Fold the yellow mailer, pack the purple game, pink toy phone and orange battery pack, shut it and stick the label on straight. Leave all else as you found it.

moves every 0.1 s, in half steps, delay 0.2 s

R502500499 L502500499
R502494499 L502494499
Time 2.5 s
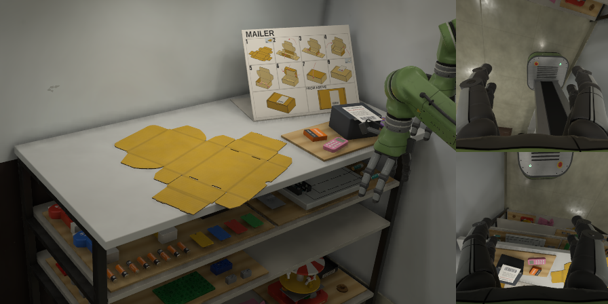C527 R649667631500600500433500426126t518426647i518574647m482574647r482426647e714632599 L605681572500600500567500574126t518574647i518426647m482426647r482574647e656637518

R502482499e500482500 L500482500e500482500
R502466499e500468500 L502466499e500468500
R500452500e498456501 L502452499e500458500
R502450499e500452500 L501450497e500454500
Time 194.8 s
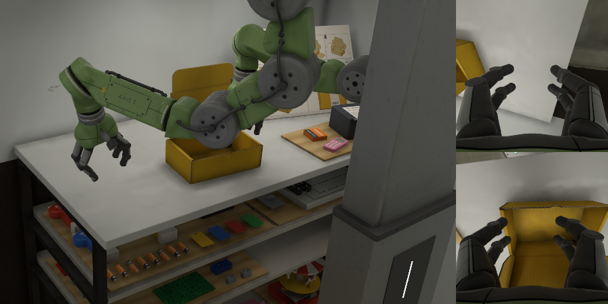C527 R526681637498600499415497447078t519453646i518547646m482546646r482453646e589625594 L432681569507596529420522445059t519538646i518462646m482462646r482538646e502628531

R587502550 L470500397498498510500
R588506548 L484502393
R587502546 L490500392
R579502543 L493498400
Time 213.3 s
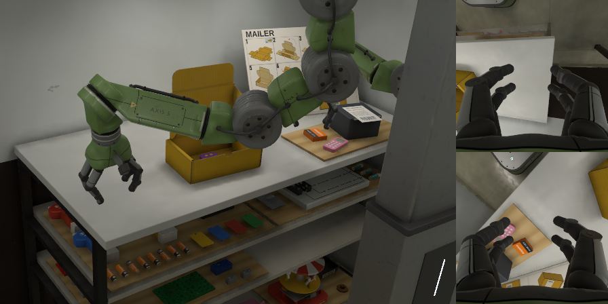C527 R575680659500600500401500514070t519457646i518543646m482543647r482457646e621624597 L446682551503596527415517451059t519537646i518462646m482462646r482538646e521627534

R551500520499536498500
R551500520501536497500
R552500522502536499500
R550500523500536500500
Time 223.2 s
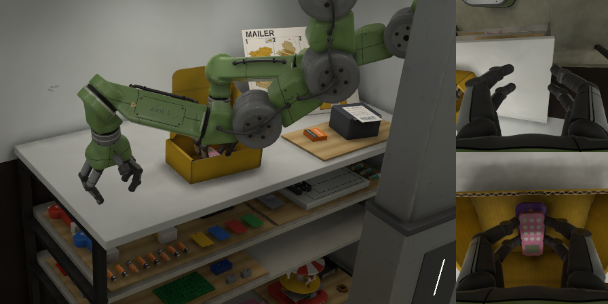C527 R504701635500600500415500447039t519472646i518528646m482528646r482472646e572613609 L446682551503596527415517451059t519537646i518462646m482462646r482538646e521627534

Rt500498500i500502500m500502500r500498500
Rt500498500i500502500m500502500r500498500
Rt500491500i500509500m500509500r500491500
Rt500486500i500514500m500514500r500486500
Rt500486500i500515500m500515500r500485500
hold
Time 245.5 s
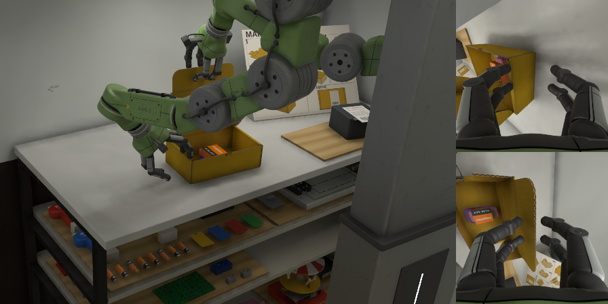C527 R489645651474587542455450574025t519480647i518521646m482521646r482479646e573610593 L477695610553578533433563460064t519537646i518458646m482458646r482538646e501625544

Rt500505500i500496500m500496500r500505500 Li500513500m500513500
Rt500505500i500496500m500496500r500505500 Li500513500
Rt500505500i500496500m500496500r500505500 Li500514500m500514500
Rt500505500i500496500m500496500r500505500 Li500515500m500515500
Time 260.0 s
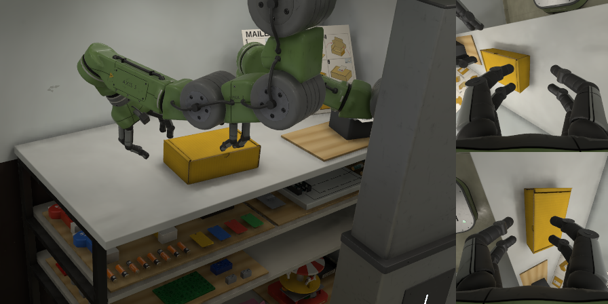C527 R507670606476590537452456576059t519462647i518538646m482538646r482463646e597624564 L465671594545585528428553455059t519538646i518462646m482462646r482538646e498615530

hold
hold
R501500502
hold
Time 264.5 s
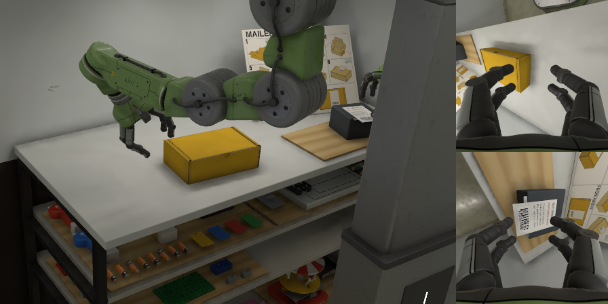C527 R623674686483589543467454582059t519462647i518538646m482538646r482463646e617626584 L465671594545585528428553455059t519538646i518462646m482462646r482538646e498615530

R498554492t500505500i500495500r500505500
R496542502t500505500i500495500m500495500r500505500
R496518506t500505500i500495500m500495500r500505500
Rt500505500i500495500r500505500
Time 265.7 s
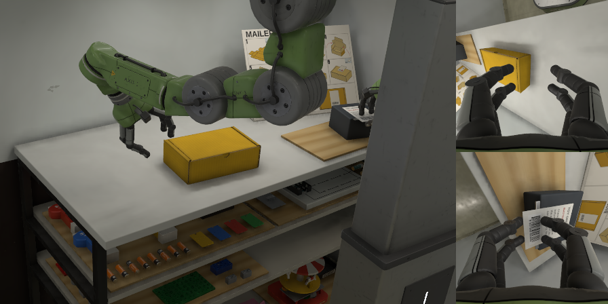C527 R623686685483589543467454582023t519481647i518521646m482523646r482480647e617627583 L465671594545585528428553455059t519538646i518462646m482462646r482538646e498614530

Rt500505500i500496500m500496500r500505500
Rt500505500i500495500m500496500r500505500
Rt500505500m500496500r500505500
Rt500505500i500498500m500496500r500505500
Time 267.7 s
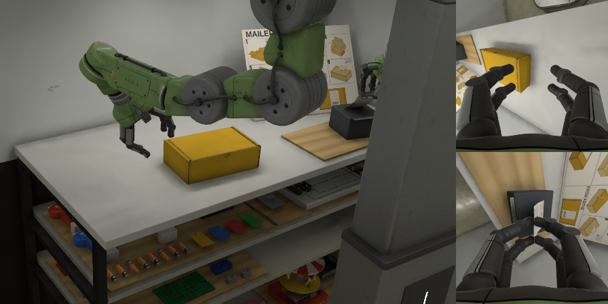C527 R619663695483589543467454582000t519498645i518510645m482510645r482498644e617620591 L465671594545585528428553455059t519538646i518462646m482462646r482538646e498614530

R494458511
hold
R501496497r500507497
hold
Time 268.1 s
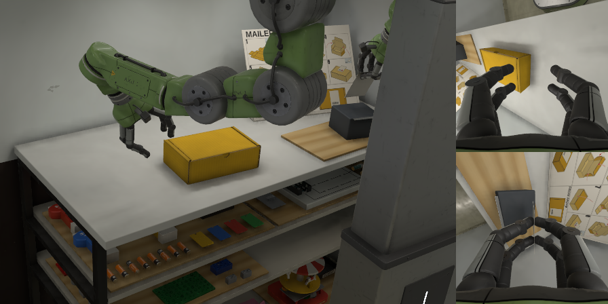C527 R618656697483589543467454582000t519498645i518510645m482510645r482497644e617616595 L465671594545585528428553455059t519538646i518462646m482462646r482538646e498614529

hold
hold
R466500478496500500500 L505512535497500503500t500506500i500494500m500494500r500506500
R431502459490498498500 L512526574495500509500t500511500i500489500m500489500r500511500
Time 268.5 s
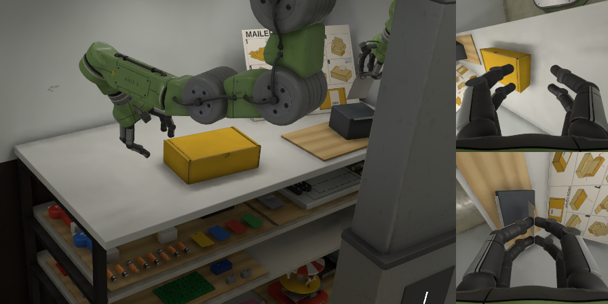C527 R618656697483589543467454582000t519498645i518510645m482510645r482497644e617616596 L465671594545585528428553455059t519538646i518462646m482462646r482538646e498614530

R411504451489496496500 L514532593492502512500t500516500i500484500m500484500r500516500
R404504449488496497500 L516534596493502514500t500517500i500482500m500482500r500517500
R403504448486494498500 L514532593493500514500t500515500i500482500m500482500r500518500
R405504447486494498500 L514526579494500511500t500518500i500482500m500482500r500518500
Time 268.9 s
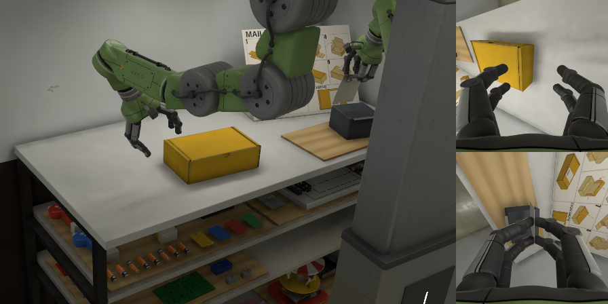C527 R601657688484592536464461585000t519498645i518510645m482510645r482497644e611616590 L467678612540589523424546454092t519554647i518446647m482446647r482554647e496614542

R407502446488496497500 L510512546t500511501i500486500m500486500r500514500
R406502444488496497500e472500493 Lt500506501e501496511
R403502443490494498500 Lt500504500i500498500m500498500
R403502443494494501500 Lt499503499
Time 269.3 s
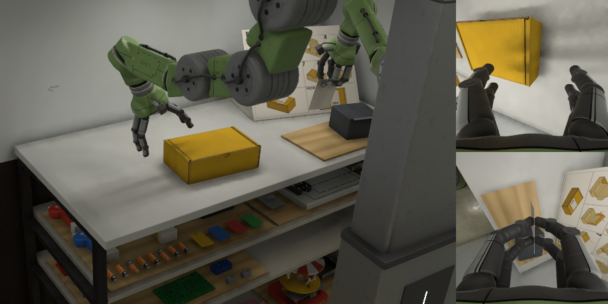C527 R577658675486596526460471587000t519498645i518510645m482510645r482497644e606616586 L469682623535591520422541452126t519571647i518427647m482427647r482573647e494612550

R405506442499496503500i500491496 Lt499501499
R405506442505496506500r500506497
R409506441510496508500
R411504440517496512500
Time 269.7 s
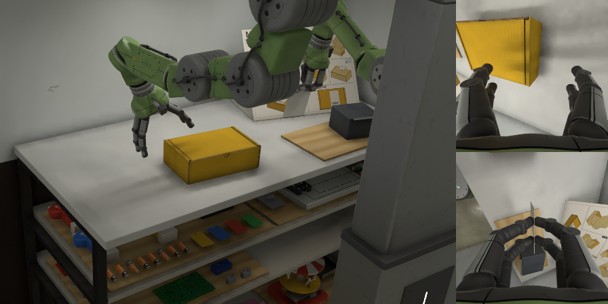C527 R559659664484595526458470585000t519498645i518510645m482510645r482497644e602617580 L469682623535591521422541452126t518573647i518427647m482427647r482573647e494612550

R412506439524496513500
R412506437529496515500
R412506437532496516500
R412506437533496518500
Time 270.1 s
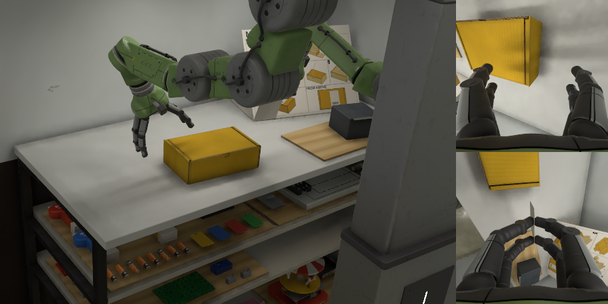C527 R539660652475588541459453578000t519498645i518510645m482509645r482497644e604622569 L469682623535591521422541452126t518573646i518427647m482427647r482573647e494612550

R412506437533494518500
R415508440533496518500t499504498
R428508449527496516500
R442508461521496512500
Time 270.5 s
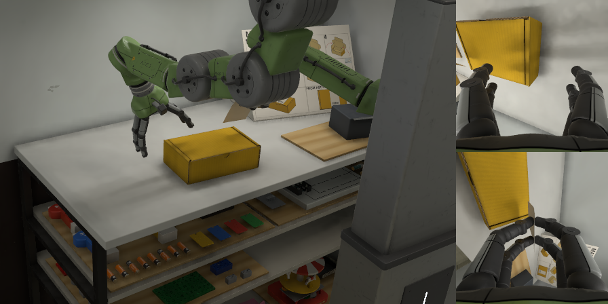C527 R517662637463570561465429561000t519498645i518510645m482509645r482497644e607626562 L469682623535591521422541452126t518573646i518427647m482427647r482573647e494612550

R460518475518498510500
R476526487512498508500
R489532496510498507500
R496532502507500506500
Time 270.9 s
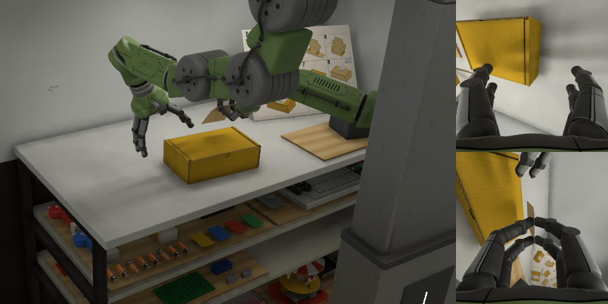C527 R509666633458560568469420552000t518498645i518510645m482509645r482497644e607629562 L469682623535591521422541452126t518573646i518427647m482427647r482573647e494612550

R501522502503500503500
hold
hold
hold
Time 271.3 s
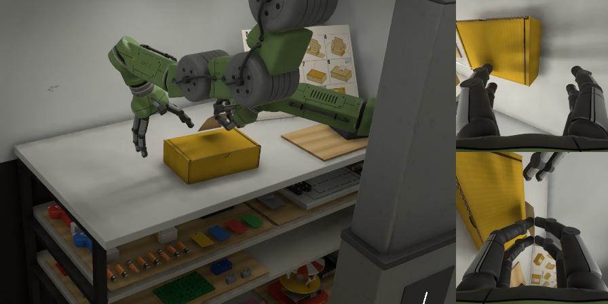C527 R508670634457558570470418550000t518498645i518510645m482509645r482497644e607631562 L469682623535591521422541452126t518573646i518427647m482427647r482573647e494612550

hold
hold
R504498498
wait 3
R498508505
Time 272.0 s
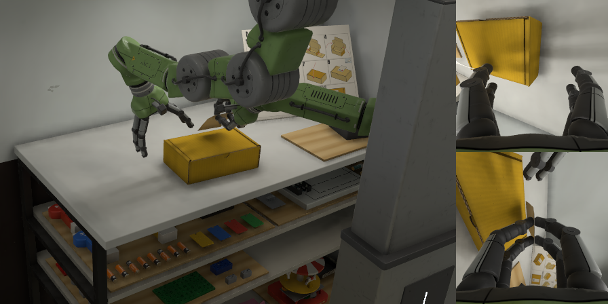C527 R508670634457558570470418550000t518498645i518510645m482509645r482497644e607631562 L469682623535591521422541452126t518573646i518427647m482427647r482573647e494612550

R494518511500498500500
R497522503 L502500499
R504524494 L505500502499500503500
R508524488497500497500 L528502518496500506500
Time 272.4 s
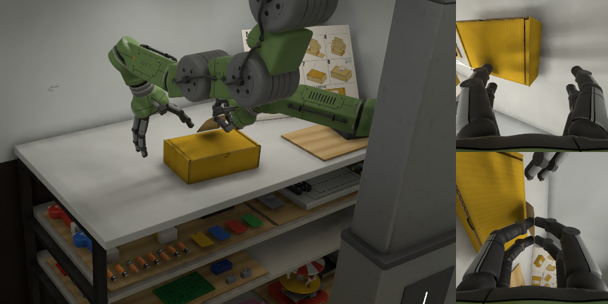C527 R507673635457558569470419550000t518498645i518510645m482509645r482497644e606631562 L469682623535591521422541452126t518573646i518427647m482427647r482573647e494612550

R511522486494500496500 L552506536494498511500
R511522486491500495500 L565508545493498514500
R510524489489500494500 L564510543493500514500
R508524490488500492500 L547516531494500511500
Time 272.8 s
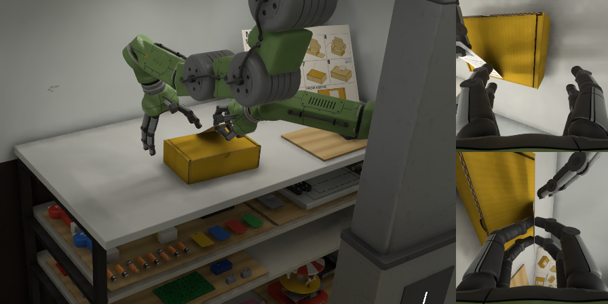C527 R509679632459562567468421553000t518498645i518510645m482509645r482497644e607632562 L478684630528594517420533450126t518573646i518427647m482427647r482573647e500612554

R507522490485500491500 L525524517
R503520492482500489500 L510526507499500503500
R502518495479500488500 L504528498
R502512495485500491500 L501528497
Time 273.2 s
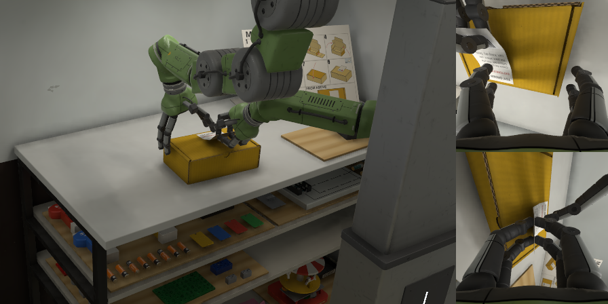C527 R510684630463572559463430561000t518498645i518510645m482509645r482497644e604631563 L484689635523596514418527449126t518573646i518427647m482427647r482573647e503612558

R501502497 L501526497
Rt501504498i499491495m499491496r499505498 L501524497
L500526496
L502532495
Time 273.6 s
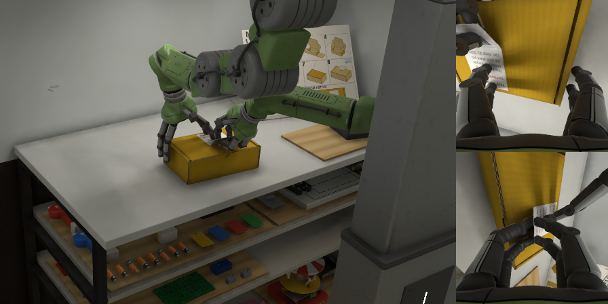C527 R511686630466577555460436565000t519497645i518510644m482509645r482497644e602630564 L484694635524596515418528450126t518573646i518424645m482424646r482573647e502613559

L502538495i500505502m500504502
L504534494i500508503m500507503
Li500512505m500511505
Li500515506m500514506
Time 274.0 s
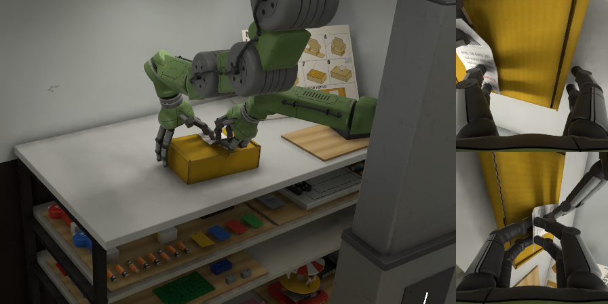C527 R511686630466577555460436565000t519497645i518509644m482509645r482497645e602630564 L483696634527595518419532451126t518573646i518418642m482418643r482573647e500613559

Li500517507m500516506
Rt500503498i499494497m499494497r499505498 Li500518508m500518507
R500496500t500501499i500498499m500498499r500502499 L509524496489496509500i500520508m500519507
R500494500t500499500i500501500m500501500r500499500 Li500521508m500520507
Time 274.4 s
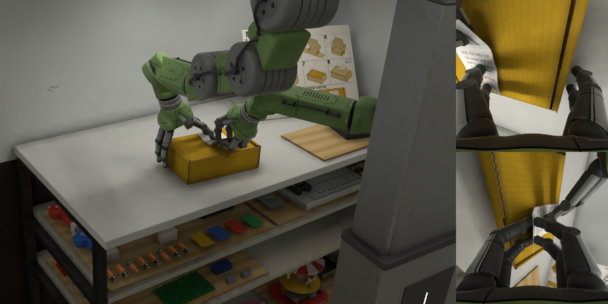C527 R511686630466577555460436566000t519497645i518509644m482509645r482497645e602630564 L483696635527594518419533452126t518573646i518419643m482419643r482573647e500614559

R501492502t500499500i500502500m500501500 Li500522508m500521508
R503492501t500498500i500502500m500502500r500498500 Li500523508m500521508
R504492498i500503500m500503500r500498499 Li500524508m500522508
R505492496t500493500i500507501m500506501r500493500 Li500525508m500523508
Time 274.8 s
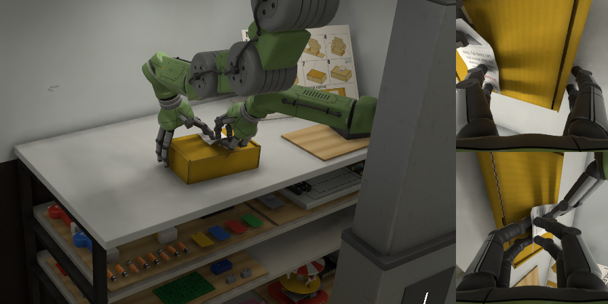C527 R511685630466577555460436566001t519494646i518511644m482510645r482494645e602630564 L483696635528594519419534452126t518573646i518421644m482422644r482573647e500613559

R506492493t500485500i500513502m500512501r500485500 Li500526508m500524507
R509492487t500482499i500513502m500512501r500482500 Li500527508m500524507
R516494477t500485498i500508501m500507500r500483499 Li500528508m500525507
R521494468t500489498m500502500r500486499 Li500528508m500526508
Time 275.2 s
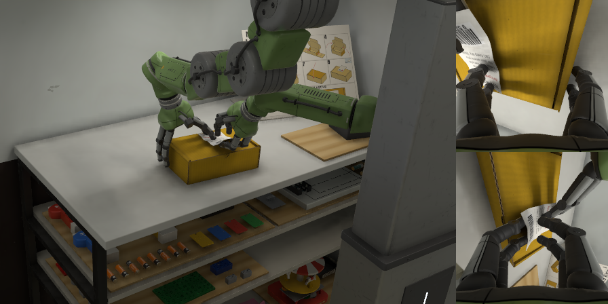C527 R511684629466576555461435565029t518478646i518523646m482522646r482480646e603630564 L484696635529594519419534453126t518573646i518424645m482423645r482573647e500614559

R523494463t500495500i500499500r500497500 Li500527507m500525507
R519498469t500504501r500504501 Lm500526507
R515502475t500506501 Li500526507
R511500482
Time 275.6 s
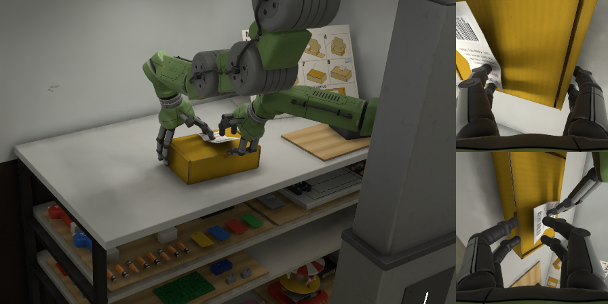C527 R516683621466576555460435565034t518474646i518524646m482523646r482474646e608630561 L484695636528594519420534451126t518573646i518427646m482426646r482573647e500613559

Lm500525507
R500502500r500501500
R498502501
Lm500526507
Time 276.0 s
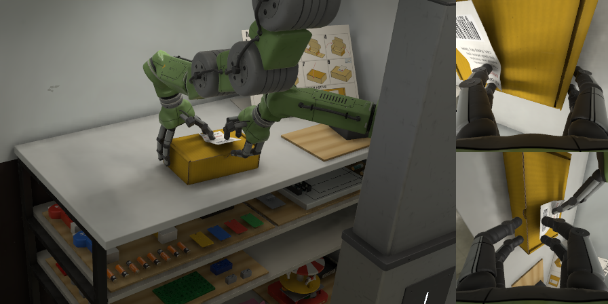C527 R517683619466576555460435565031t518477646i518523646m482523646r482476646e611629560 L484695636528594519420534451126t518573646i518427647m482426646r482573647e500613559

hold
hold
R495502504
R494506505 Lm500526506
hold
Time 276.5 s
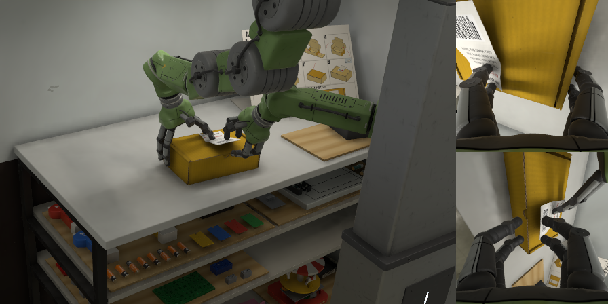C527 R517683619466576555460436565031t518477646i518523646m482523646r482477646e611630560 L484695636528594519420534451126t518573646i518427647m482426646r482573647e500613559

Lm500527506
hold
hold
L503506488i500524506
R497500503499500498500 L497478484
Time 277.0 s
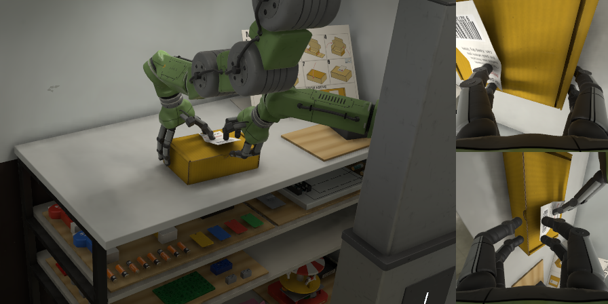C527 R517683619466576555460436565031t518477646i518523646m482523646r482477646e610630560 L484695636528594519420534451126t518573646i518429647m482428647r482573647e500613559

R494496507497500497500 L468470469i500519504
R493490508494500496500 L437470450i500510502m500513503
R493486508494500496500 L423484438i500496499m500501500r500499500
R495484509494500496500 L427502441i500482496m500482496
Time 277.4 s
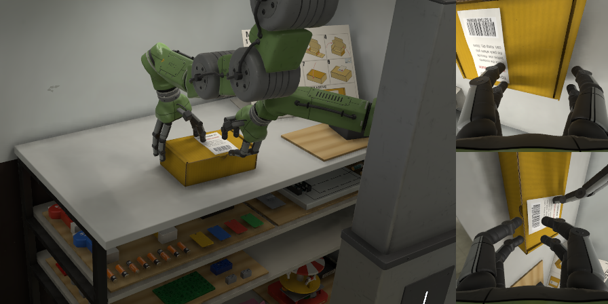C527 R515682622468579552459439567031t518477646i518523646m482523646r482477646e608629561 L475689628524596515419528449108t518573646i518449652m482451652r482574647e500613555

R493486510493500494500 L451518461i500480495m500478495
R492488512493500494500 L476526480i500485495m500482495
R495490513494500496500 L492528493
R496492511494500496500 L498528496
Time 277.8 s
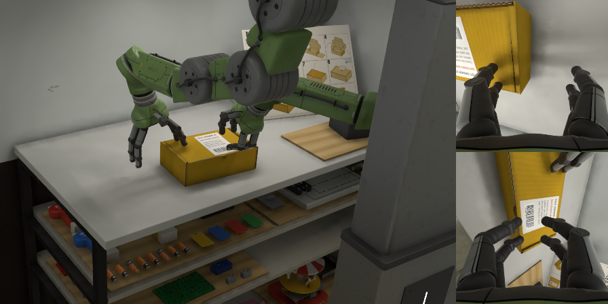C527 R514680623470582548457443570031t518477646i518523646m482523646r482477646e604628563 L465693621524596514419528449126t518573646i518430648m482431648r482573647e495614552

R498494505 L503520497i500499500m500499500
hold
Lm500504502
Li500504502m500506503
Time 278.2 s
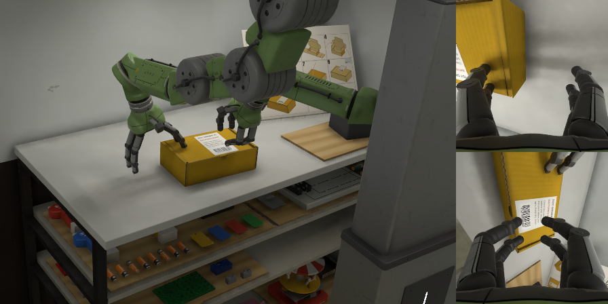C527 R513679625471584546456446571031t518477646i518523646m482523646r482477646e601627564 L464695621525596516419529450126t518573646i518424645m482423645r482573647e494614552

Li500505502m500507503
Lm500508503
R504500500 L508512498495500504500i500506503m500509504
R506498499
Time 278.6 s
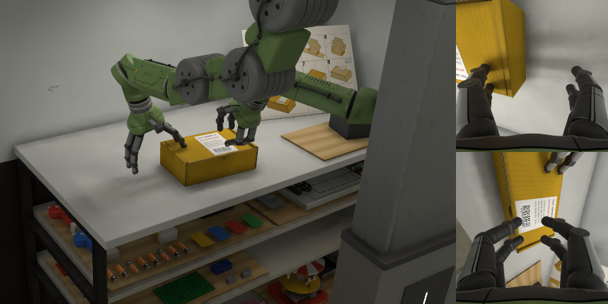C527 R513679625471584546456446571031t518477646i518523646m482523646r482477646e601627564 L464695621525595516419530450126t518573646i518425646m482423645r482573647e494614552

Li500506502m500509504
Li500507502m500510504
Lm500510504
Lm500511504
R497502508 Li500507503m500511504
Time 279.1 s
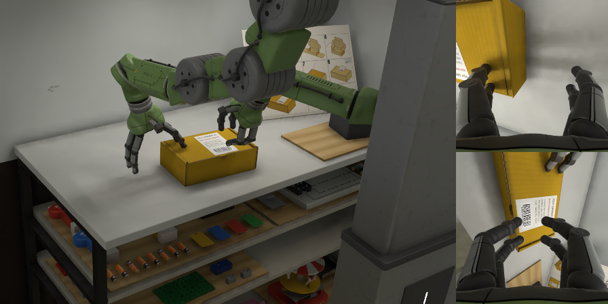C527 R514678625471584546456446571031t518477646i518523646m482523646r482477646e602627564 L464695621526595516419530450126t518573646i518426646m482424646r482573647e494614552

R476502533 Lm500512504
R455504560 Li500507503
R443504577 Lm500512504
R438506581
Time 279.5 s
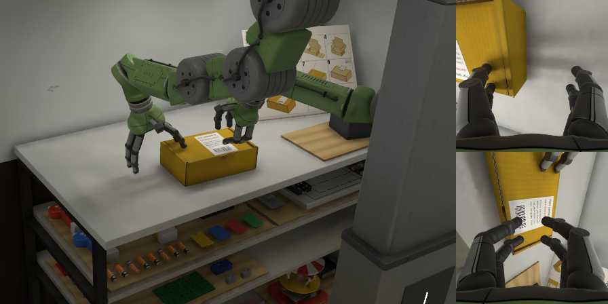C527 R509679632472584546456446571031t518477646i518523646m482523646r482477646e595626568 L464695621525595517419530450126t518573646i518426646m482425646r482573647e494614552

R442504575 Lm500512504
R452508564501498502500 Li500507503m500513504
R472522539 Li500508503
R491534515 Lm500514504
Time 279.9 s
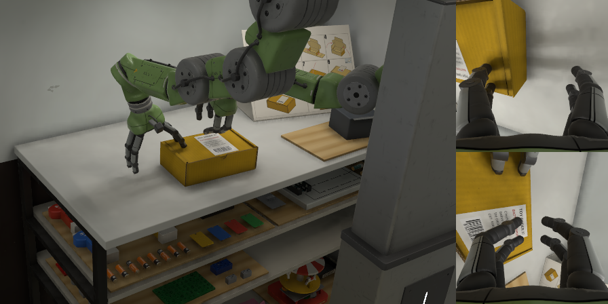C527 R496681648472584546456446571031t518477646i518523646m482523646r482477646e580622579 L464695621526595517419531451126t518573646i518426646m482425646r482573647e494614552

R504530494 Lm500514505
R512520483 Lm500514505
R518516476t500498501 Li500508503m500514505
R522512470t500495502 Lm500515505
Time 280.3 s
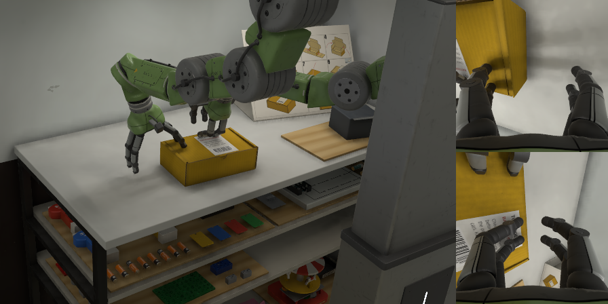C527 R495686648471584546456445571027t518481645i518523646m482523646r482480646e579623579 L464695621526595517419531450126t518573646i518426647m482426646r482573647e494614552

R523510468r500495502
R523510468t500492503r500494502 Li500508502
R523510469t500492503r500493502
R523510469t500491503 Lm500515505
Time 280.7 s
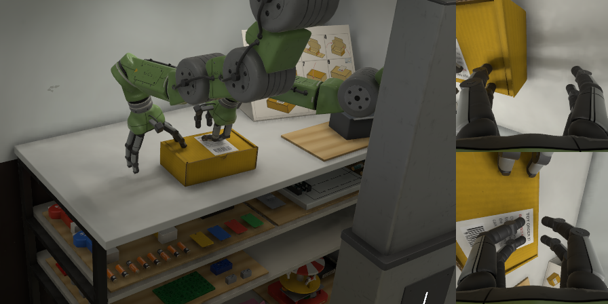C527 R499686642470583546456445571026t518482645i518523646m482523646r482481646e584625575 L464695621526595517419531450126t518573646i518427647m482426646r482573647e494614552

R523512468t500490503r500493502 L505514496i500508503m500516505
R523512468t500490503r500492502
R524512467t500489502
R524512467t500489503r500492502
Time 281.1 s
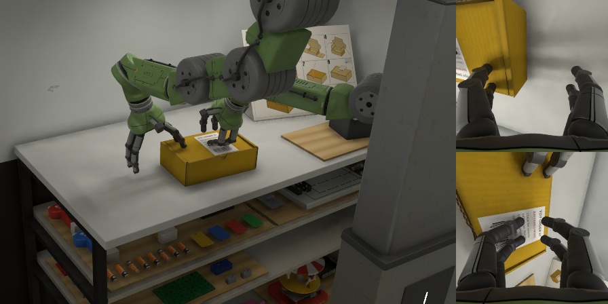C527 R504686635470583547456445571027t518480646i518523646m482523646r482479646e590627571 L465695621526595517419531450126t518573646i518427646m482426646r482573647e494614552

R525512469t500488503r500492502
R522514472 Lm500517505
R516514482
R509514491t500488502
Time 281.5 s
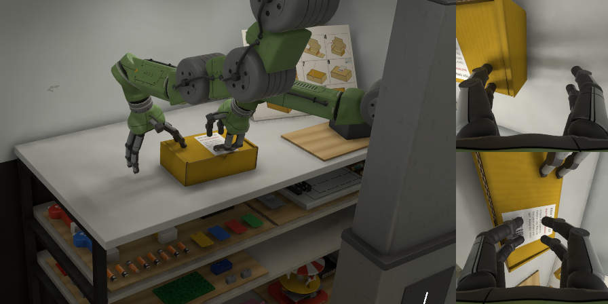C527 R507686629470583547456445571029t518479647i518523646m482523646r482477647e595628568 L465695621526595517419531450126t518573646i518427647m482426646r482573647e494614552

Rr500493501
hold
R505508496t500484502i500503501m500503501r500489501 L505512496m500517505
R506490495t500477501i500508501m500509501r500482501 L505498496
R510472493t500471499i500513500m500514500r500476499 L505484496
